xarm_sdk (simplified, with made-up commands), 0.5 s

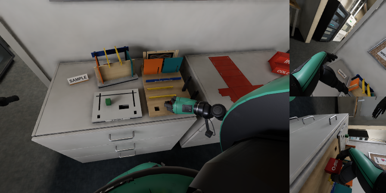R 345 -340 774, 72 -24 -65, 31 95 -1, 45, tips 15 15 124, 23 75 126, 6 74 125, -9 40 59, -21 40 53. L 460 220 1026, 65 -70 -31, -71 -70 10, 96, tips 15 12 123, 21 -106 124, 4 -106 125, -13 -107 122, -28 -104 102. Base. Head -26 50. Camera 109 -34 1317, 51 -29 -81, -44 -90 4
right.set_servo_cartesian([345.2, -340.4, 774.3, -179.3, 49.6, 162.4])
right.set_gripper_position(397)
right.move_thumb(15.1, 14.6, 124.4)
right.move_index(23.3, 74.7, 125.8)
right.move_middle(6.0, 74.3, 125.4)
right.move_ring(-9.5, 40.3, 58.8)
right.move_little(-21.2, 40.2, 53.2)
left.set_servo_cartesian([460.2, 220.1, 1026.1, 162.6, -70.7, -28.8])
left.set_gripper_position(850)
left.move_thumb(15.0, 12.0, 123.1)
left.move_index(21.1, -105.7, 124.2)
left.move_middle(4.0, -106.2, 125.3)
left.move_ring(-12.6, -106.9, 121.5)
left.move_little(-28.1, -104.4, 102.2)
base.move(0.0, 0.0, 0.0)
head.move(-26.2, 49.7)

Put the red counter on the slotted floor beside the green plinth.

right.set_servo_cartesian([374.6, -276.2, 810.7, -178.0, 47.4, 163.8])
right.set_gripper_position(268)
right.move_thumb(15.9, 32.6, 121.7)
right.move_index(22.5, 65.2, 124.4)
right.move_middle(5.6, 63.8, 122.8)
right.move_ring(-10.5, 41.9, 56.0)
right.move_little(-21.3, 41.6, 50.6)
left.set_servo_cartesian([460.1, 220.1, 1026.1, 162.6, -70.8, -28.8])
base.move(0.0, -0.1, 0.0)
